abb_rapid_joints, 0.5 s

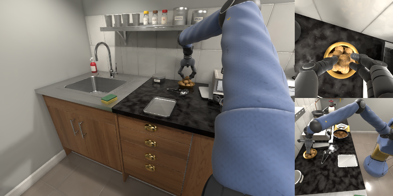R joints -30 133 -13 61 -51 35 -125, 681 -1055 96, 11 -35 -93, -82 -56 11, 35, tips 0 -29 176, 15 29 178, -15 27 178. Torso joints 414. Base. Head -43 26. Camera 122 -71 422, 66 -61 -44, -68 -73 0
MoveAbsJ [-30.0,132.8,-12.9,61.1,-51.4,34.7,-124.8], vmax, fine, tool0;
g_MoveTo 34.7;
Set_thumb [0.0,-29.0,176.2];
Set_index [15.2,28.8,177.6];
Set_middle [-15.2,27.5,177.8];
Set_torso [414.5];
Set_base [0.0,0.0,0.0];
Set_head [-43.0,25.7];

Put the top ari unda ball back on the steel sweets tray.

MoveAbsJ [-30.0,132.5,-12.8,61.6,-51.1,34.0,-124.4], vmax, fine, tool0;
g_MoveTo 29.5;
Set_thumb [0.0,-26.0,176.4];
Set_index [15.2,26.9,177.8];
Set_middle [-15.2,24.3,178.1];
Set_base [0.1,0.0,0.0];
Set_head [-42.9,25.9];
